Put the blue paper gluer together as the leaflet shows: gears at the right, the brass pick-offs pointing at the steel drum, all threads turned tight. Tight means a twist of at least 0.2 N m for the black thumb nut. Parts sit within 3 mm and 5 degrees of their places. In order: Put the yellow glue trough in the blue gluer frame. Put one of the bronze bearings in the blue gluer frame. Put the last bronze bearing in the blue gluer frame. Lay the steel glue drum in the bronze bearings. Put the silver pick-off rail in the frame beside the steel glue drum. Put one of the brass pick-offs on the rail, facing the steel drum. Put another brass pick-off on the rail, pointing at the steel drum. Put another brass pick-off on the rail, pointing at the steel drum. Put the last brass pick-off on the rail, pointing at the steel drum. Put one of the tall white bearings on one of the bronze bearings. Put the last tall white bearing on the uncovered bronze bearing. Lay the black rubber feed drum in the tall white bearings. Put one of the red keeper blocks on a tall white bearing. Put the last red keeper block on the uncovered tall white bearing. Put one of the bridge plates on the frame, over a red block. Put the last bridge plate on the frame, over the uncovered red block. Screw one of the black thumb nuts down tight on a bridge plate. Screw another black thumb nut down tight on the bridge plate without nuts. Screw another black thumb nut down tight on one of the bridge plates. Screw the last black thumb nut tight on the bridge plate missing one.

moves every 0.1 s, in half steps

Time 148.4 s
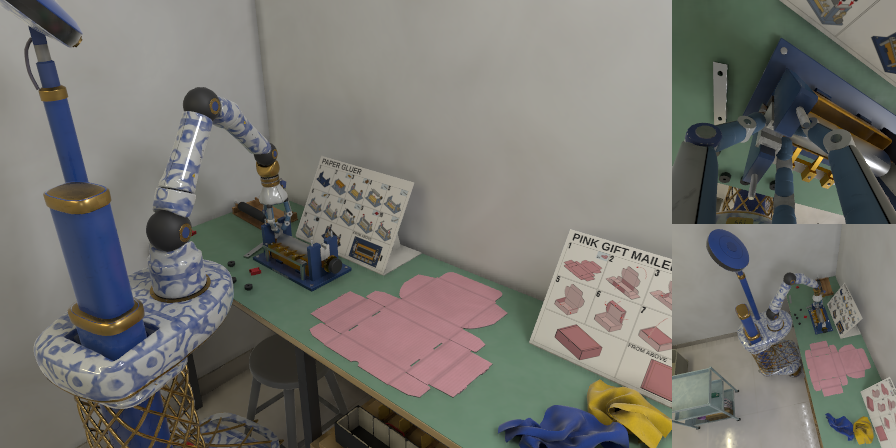C525 R443703680507600497568493427024t500470647i513508649m488508649e408588629

Rt500498500i503501500m497501500
Rt500495500i506503499m494503499
Rt500490500i513507498m487507498
Rt500486500i517510498m482510498
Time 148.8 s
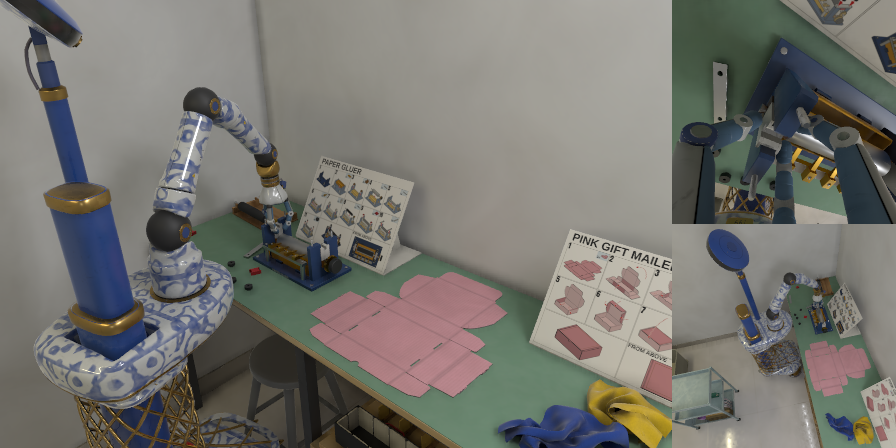C525 R443703680507600497568493427037t500464647i519511648m482511648e408588629

Rt500483500i519511499m480511499
Rt500489499i513508499m486508499
Rt500496499
R500492500t500502500
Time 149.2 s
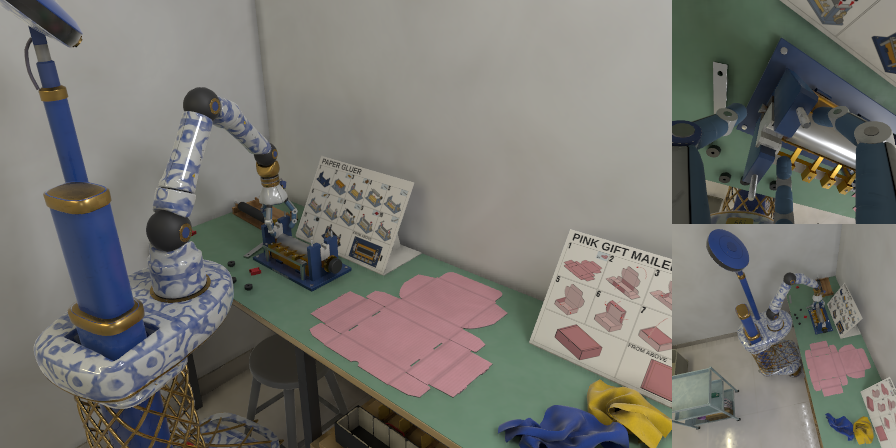C525 R443703680507600497568493427073t500449647i536521647m464521647e408588629

R500480500t500504500
R499462502t500504500e498488482
R499442502t500504500
R496434512500492500500t500504500
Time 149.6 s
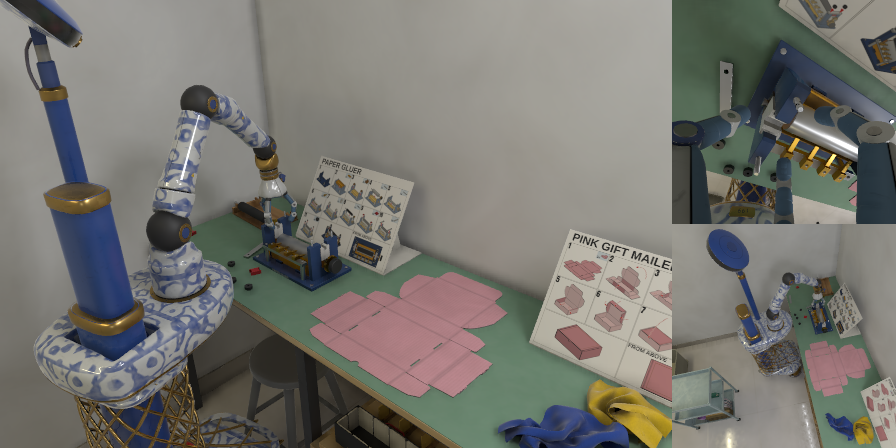C525 R443697681507600497568493427073t500453646i538522647m462522646e407585625

R487440532500480500500
R473460562500462497500t500502500
R458486593502442494500
R450512614503428492500i499500500
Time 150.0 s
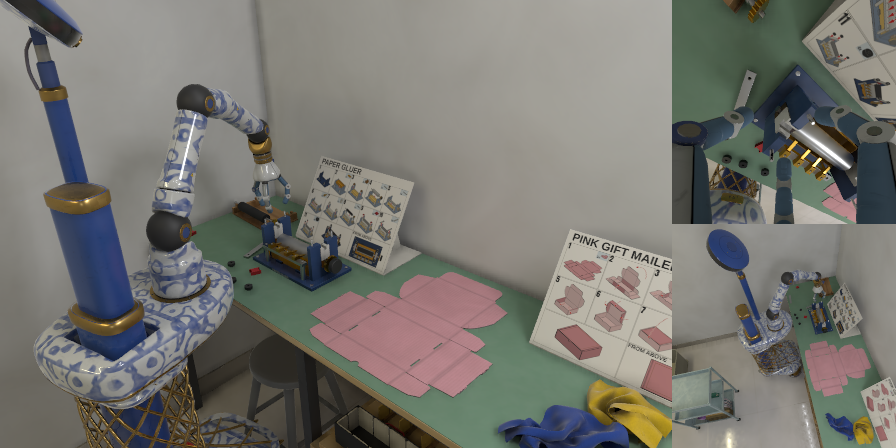C525 R437686693510600500585492449071t500457647i538522647m462522646e404586627

R446532619503424492500
R445544621501424491500
R445550621503424490500
R445552621502424487500
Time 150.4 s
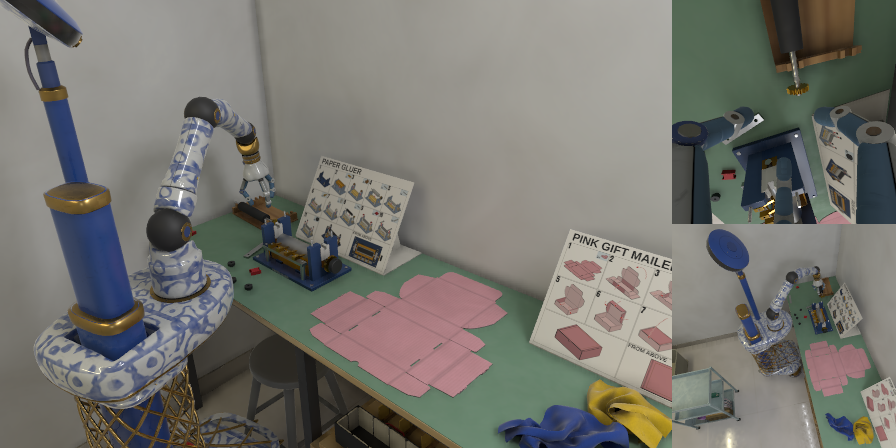C525 R428693716514599505599486495071t500457647i537522647m462522646e404599643

R447554622501424486500
R449554616501428486500
R455554601501436486500
R466548574501452488500
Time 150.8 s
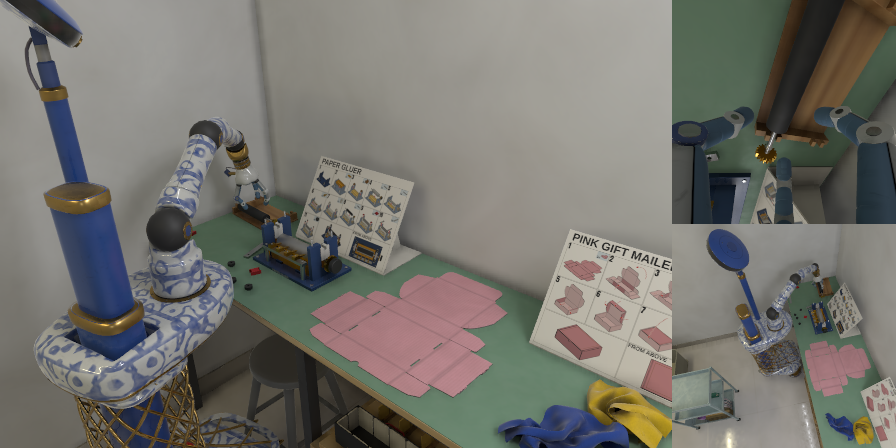C525 R416705744519597513583477551071t500457647i537522647m462522646e400620658

R480538545503472492500
R492522521502486497500
R497508508
hold
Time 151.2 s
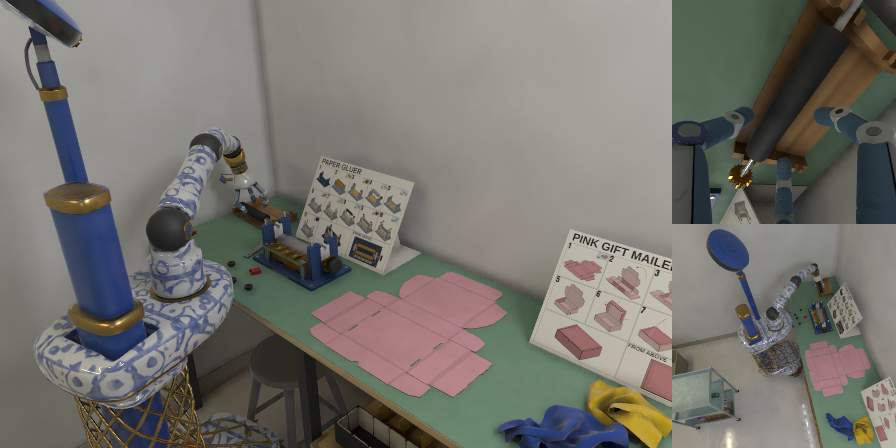C525 R413710750520597516574474562071t500457647i537522647m462522646e398628662

hold
R501500498
hold
hold
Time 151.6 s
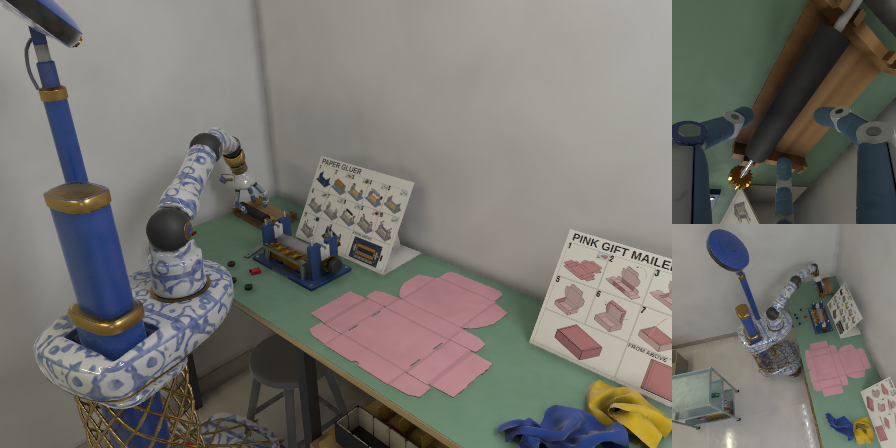C525 R413711750520597516574474562071t500457647i537522647m462522646e398628662

R504506501502502501500
R509514501
R510524503
R506530505
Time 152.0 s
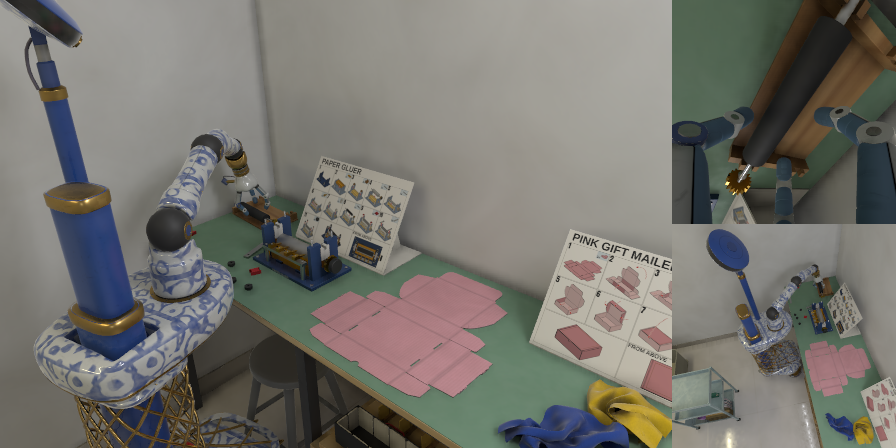C525 R415713750520597517575474561071t500457647i537522647m462522646e398630662

R506534505
R506530505
R505522504
R502512504
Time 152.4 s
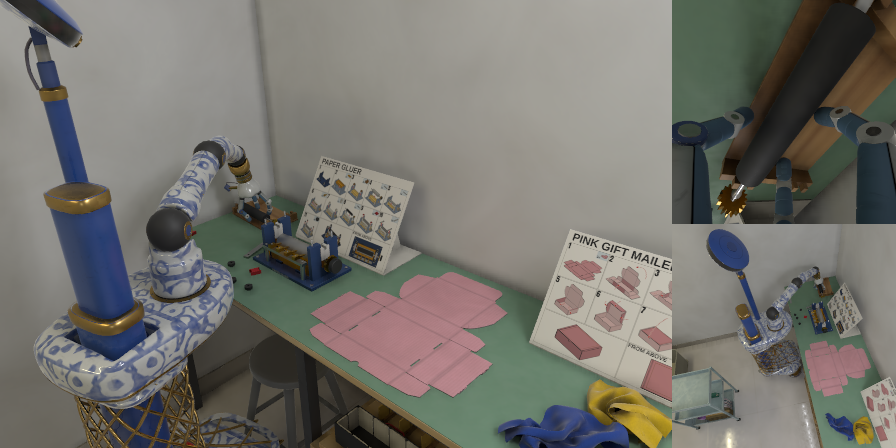C525 R416720751520597517575474561071t500457647i537522647m462522646e399635664

R500506500
hold
R500498500
hold
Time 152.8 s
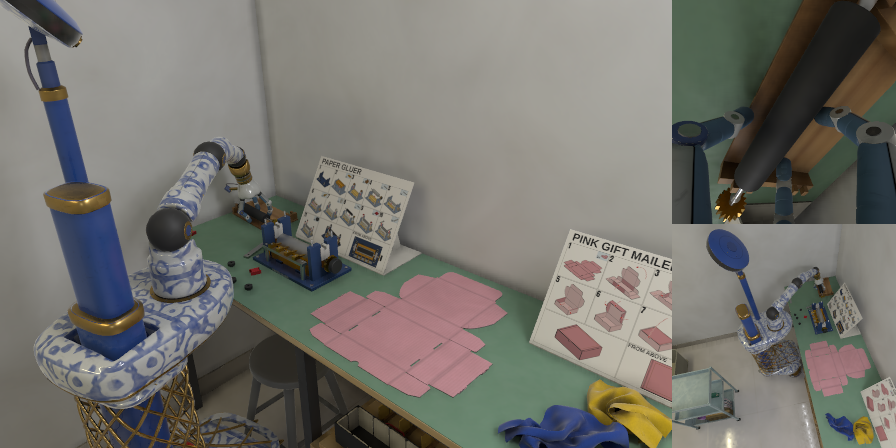C525 R416720752520597517575474561071t500457647i537522647m462522646e399635664

Rt500511500i491494500m508495500
Rt500513502i489493500m511494500
Rt500513502i489493500m511494500
Rt500514501i492495500m509495500
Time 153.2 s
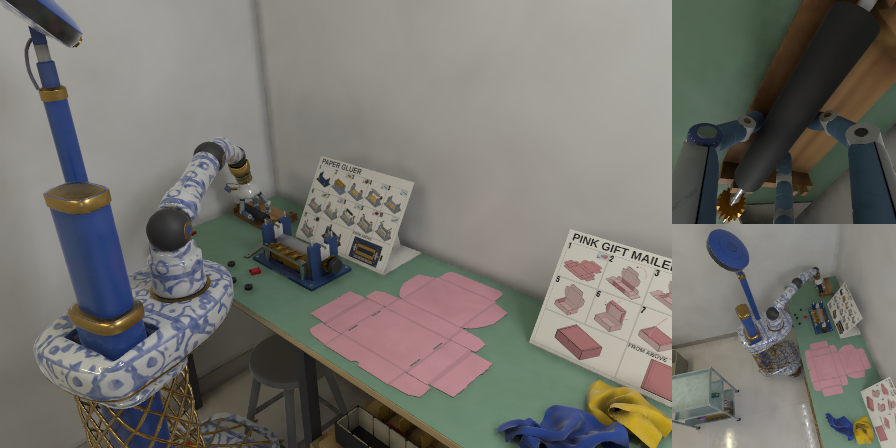C525 R416720752520597517575474561049t500469648i528516647m471517646e399635664

Rt500517498
Rt500518497i493496499m505496500
Rt500521495i491493498m508494499
Rt500523492i488489496m510489497
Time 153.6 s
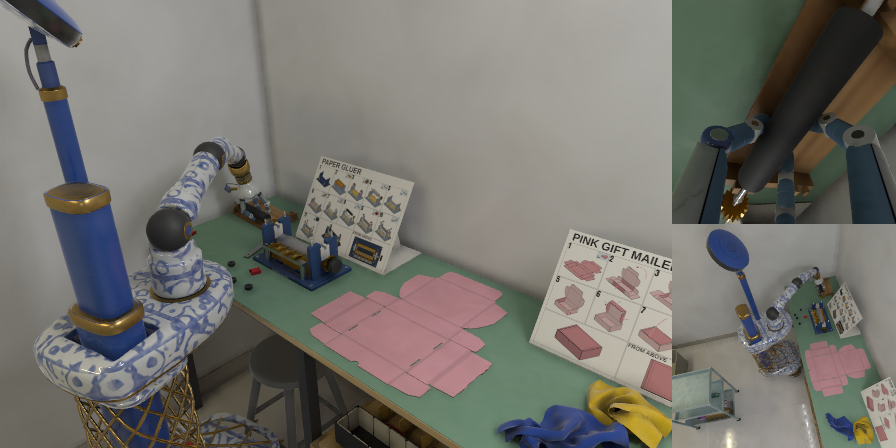C525 R416720751520597517575474561042t500476650i525518648m474518648e399635664

Rt500527488i488485495m511486496
Rt500529486i488482494m511482494
Rt500529485i490479493m510479493
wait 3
Rt500511496i497494498m503494498
Rt500518492i496491496m504490496
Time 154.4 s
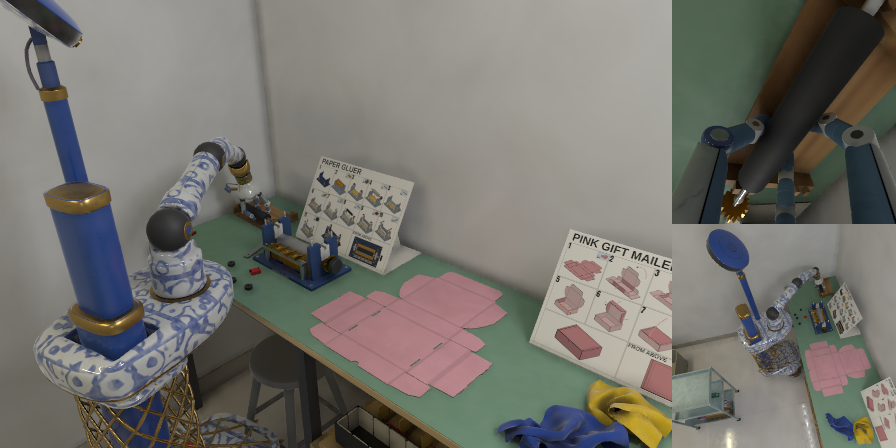C525 R416721752520597517575474561041t500476650i525518648m475518648e399635664

R500496497t500525488i495488495m505487495
Rt500528486i493484495m507483495
Rt500528485i491479493m509479493
Rt500528485
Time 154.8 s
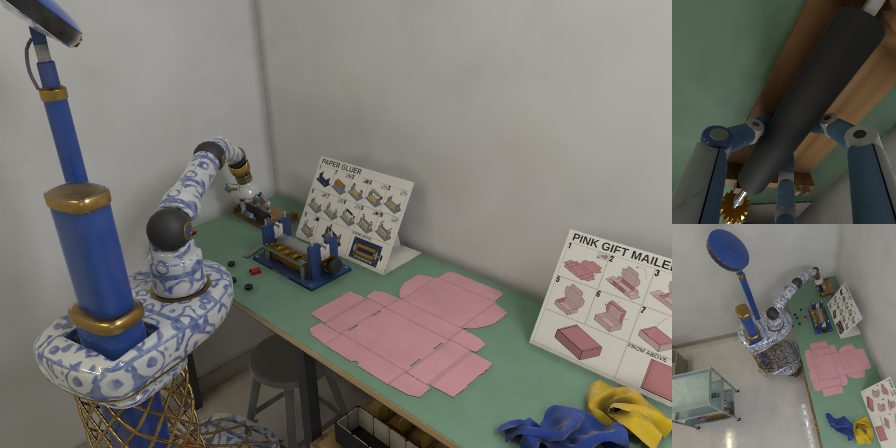C525 R416721751520597517575474561041t500477649i525518647m475518647e399635664

R500494500
R500484500
R502470494
R510448480499500502500
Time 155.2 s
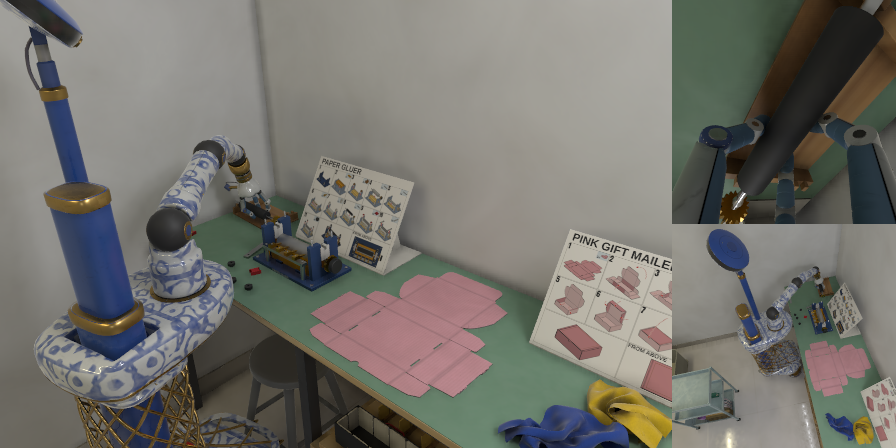C525 R416718751520597517575474561040t500477649i525517647m475517646e399633663

R520426465498500503500
R530412448496500505500e533412457
R538408434496500505500e540406445
R542408424495498504500
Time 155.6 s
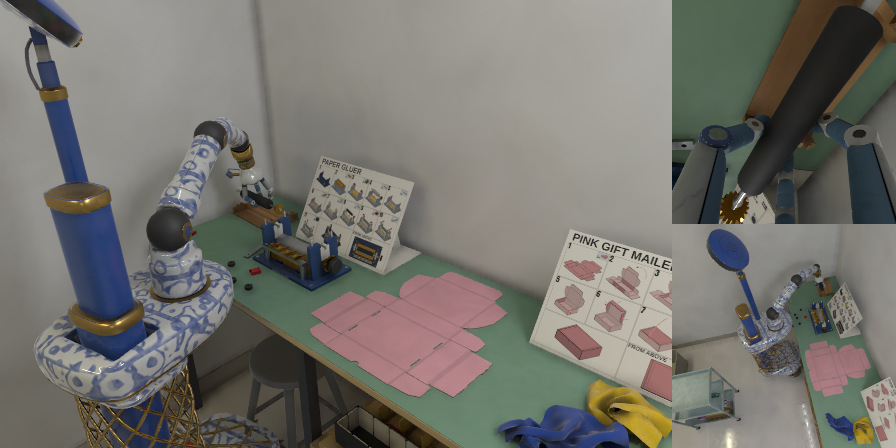C525 R422701741518597515575476561040t500476649i525517647m475517646e405615654

R542410422494498505500
R546422419493498507500
R550440413493500507500
R554462404493498507500
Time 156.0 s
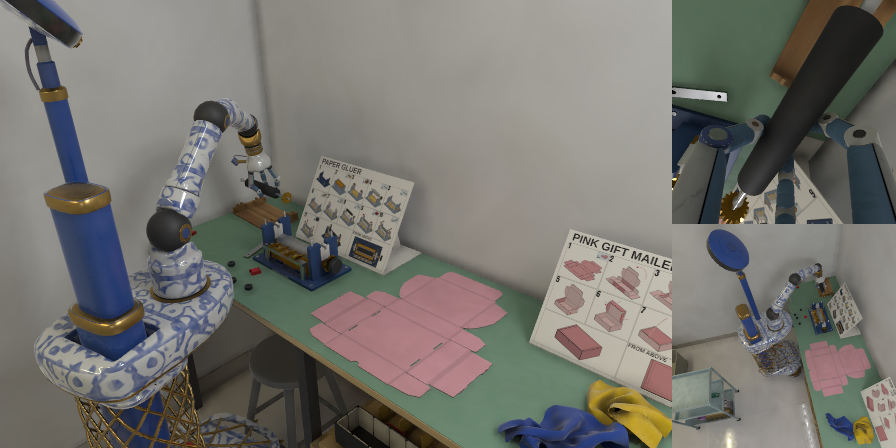C525 R431686723514598512575481563040t500477649i525517647m475517646e410598640

R557480396493498507500
R560492393494498508500
R561496391494498508500
R561496391493498507500
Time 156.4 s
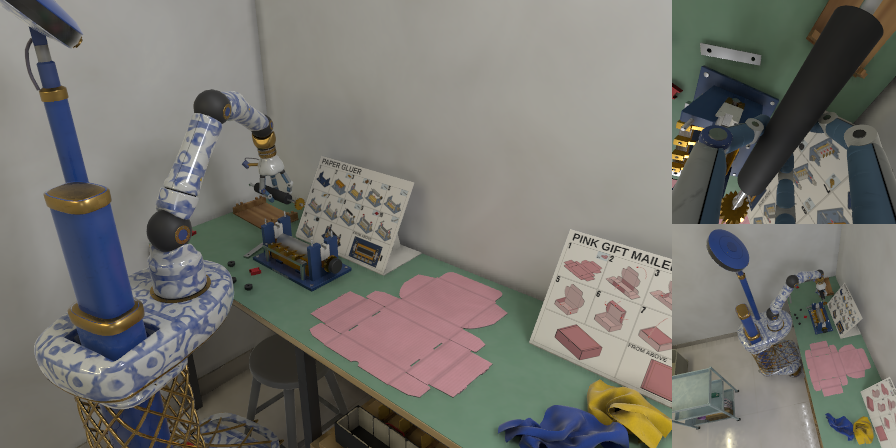C525 R443684701509599509574487566040t500477649i525517647m475517646e415588625

R561498391493498507500
R560498393493498507500
R561498391491498509500
R559502394493498507500
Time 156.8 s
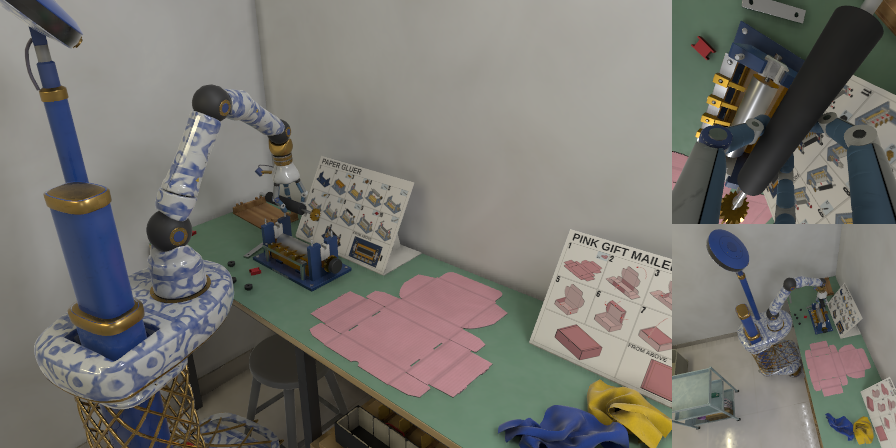C525 R454684680505600505574493567040t500477649i525517647m475517646e418583612

R554510404494498508500
R542526424
R529540447495500504500e529508487
R514540471e526510499
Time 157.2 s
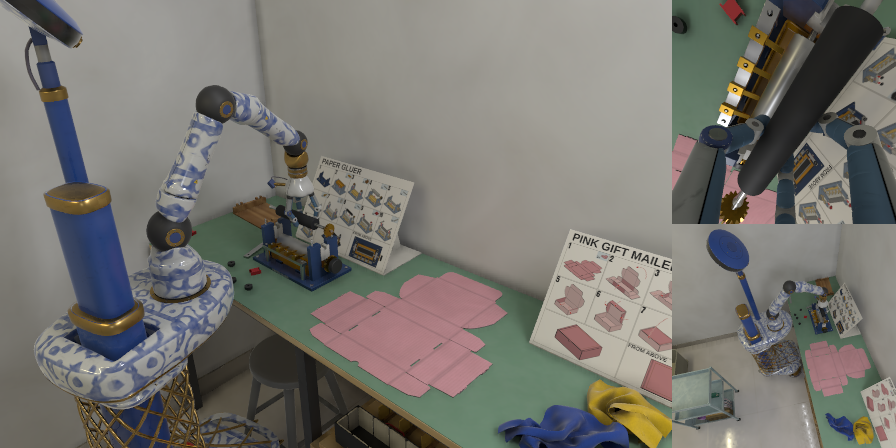C525 R465690660500600501573499568040t500477649i525517647m475517646e423583606

R505528489
R500514497
R500502500
hold
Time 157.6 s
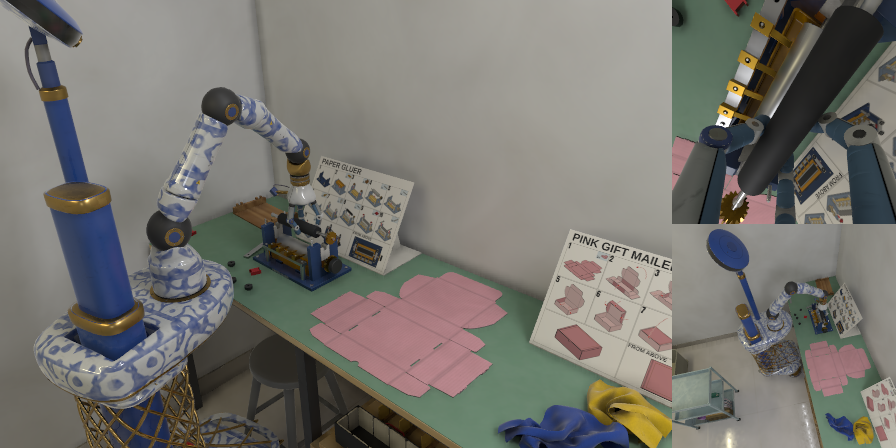C525 R466694659500600500573500568040t500477649i525517647m475517646e425584607

hold
R495498496503500502500
R493504493505502504500
R495518494
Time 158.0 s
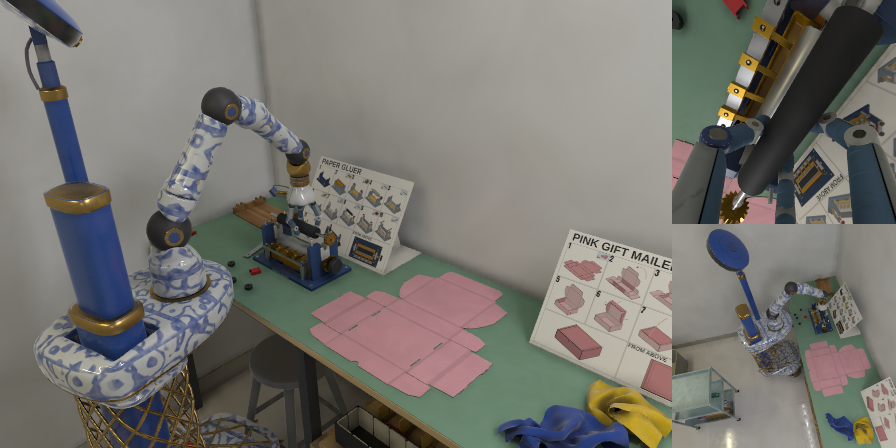C525 R465695658499600502574499568040t500477649i525517647m475517646e425584606

R498530499502500501500
R500528500
R498518499
R498516499
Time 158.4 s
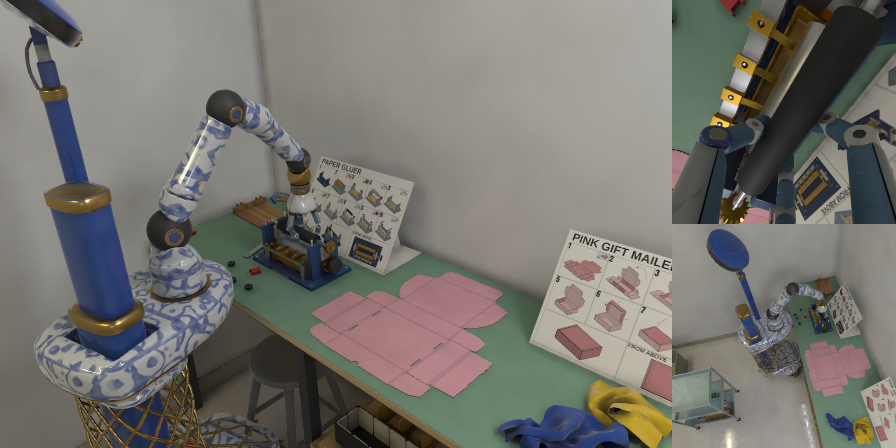C525 R465701658499600502574499568040t500477649i525517647m475517646e427586608

R500518500
R500512500
hold
hold
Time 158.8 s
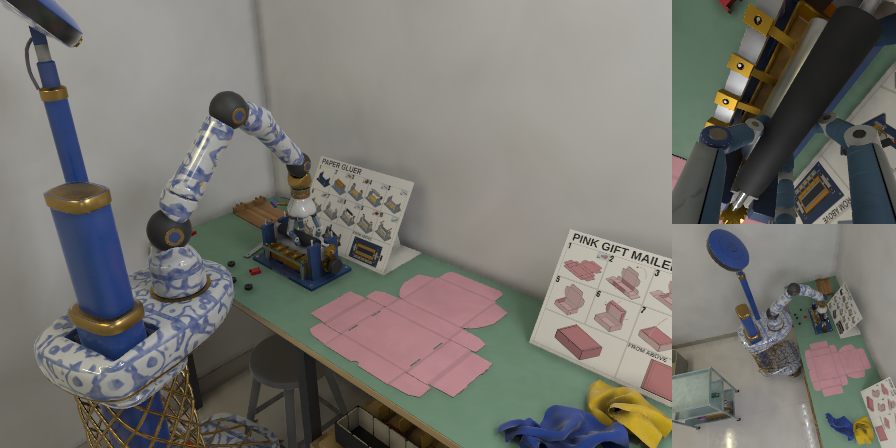C525 R465704658499600503574499568040t500477649i525517647m475517646e429587609

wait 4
R500498500
hold
hold
R500500500t500507498i498497500m501497500
Rt500502499i499499500m501499500
Rt500499500i501500500m499500500
hold
Rt500499500i502500500m498500500
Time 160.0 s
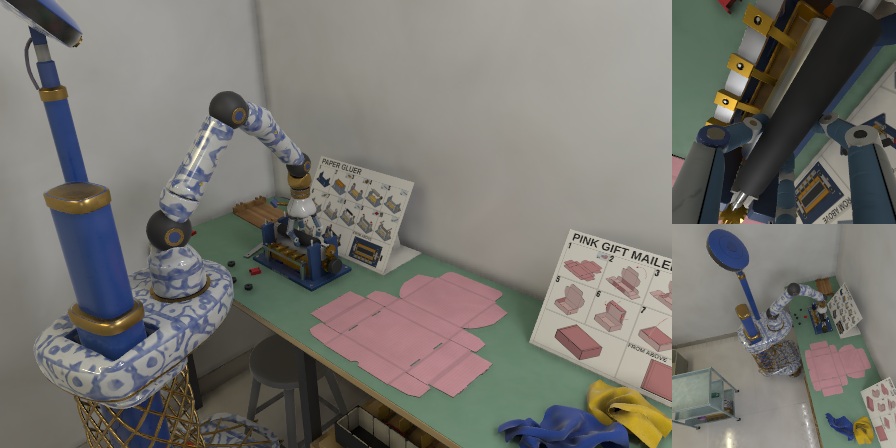C525 R465704658499600503574499568044t500474649i526519647m475519647e429587609

Rt500499500i503500500m497500500
Rt500494499i506502500m494502500
Rt500486497i512504499m487504499
Rt500485498i514505499m486505500
Rt500491499i509503500m491503500
